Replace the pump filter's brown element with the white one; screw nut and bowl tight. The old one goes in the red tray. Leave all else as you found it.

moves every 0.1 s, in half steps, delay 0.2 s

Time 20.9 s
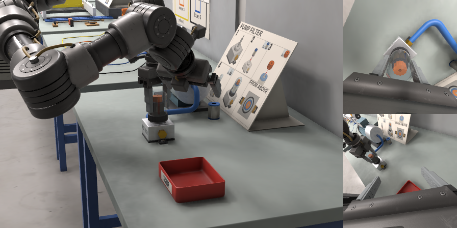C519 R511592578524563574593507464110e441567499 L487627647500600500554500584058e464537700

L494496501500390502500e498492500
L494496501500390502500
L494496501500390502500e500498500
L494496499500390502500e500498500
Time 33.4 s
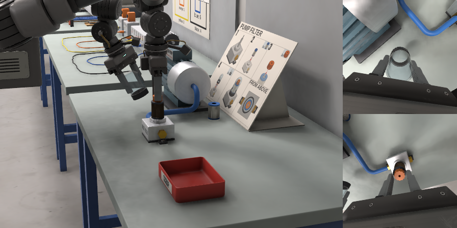C519 R486618647500600500496500400035e491521592 L467628710544590499447525419058e451534760

R500500500500618502500
R500498500500618500500
R500500500498618500500
R500502500500618500500e504512499
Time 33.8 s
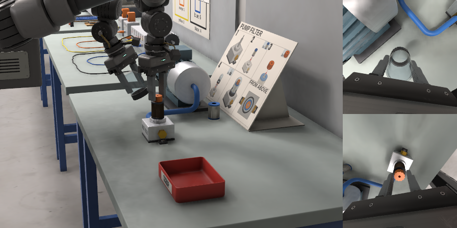C519 R486619647500600500423500436035e492524591 L467628710544590499447525419058e451534760

R500502500500620500500
R498500500500594500500
R498500500500550500500
hold
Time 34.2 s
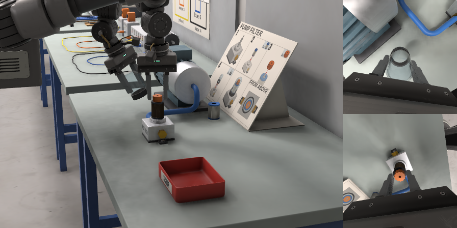C519 R486619647500600500401500513035e493527590 L467628710544590499447525419058e451534760

hold
R500500500500498500465
hold
hold
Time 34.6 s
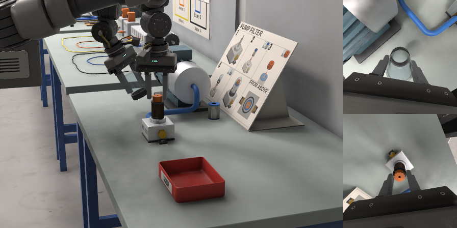C519 R486619647500600500401500515035e493527590 L467628710544590499447525419058e451534760

hold
hold
hold
R498500500500476502500
R498498500500432502500
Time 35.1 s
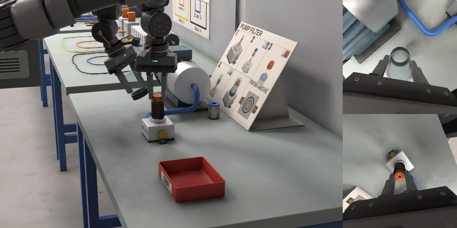C519 R486619647500600500401500515026e493527590 L467628710544590499447525419058e451534760

R498498500500396500500e495486505
R498498500500382500500
R498498500500382500500e492480506
R498498500500382500500
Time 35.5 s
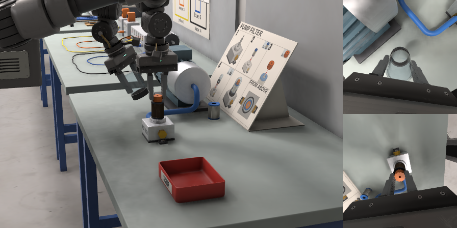C519 R486619647500600500416500445026e493525591 L467628710544590499447525419058e451534760

R498498500500382500500
R498496500500382500500
R496496499500382500500e492480506
R496496499500382500500
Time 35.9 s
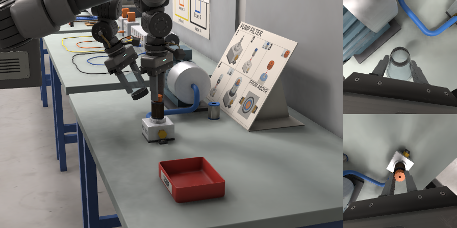C519 R486619647500600500474500404026e492522591 L467628710544590499447525419058e451534760

R496496499500382500500
R496496499500382500500
R496496499500382500500e492480506
R496496499500382500500
